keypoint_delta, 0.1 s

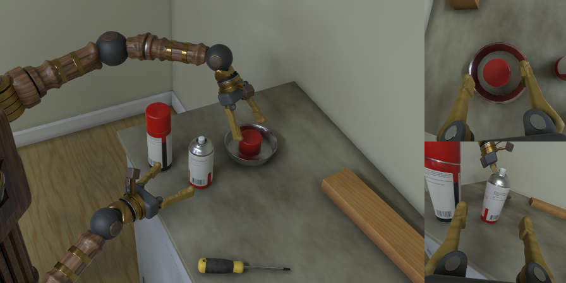R -61 981 881, 67 10 74, 74 -1 -67, 100. L 138 983 1085, 43 82 -38, -66 -1 -75, 88. Camera 1071, 3 69 72, 100 -4 0

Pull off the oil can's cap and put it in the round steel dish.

R499500500 L483440515497500497503500504
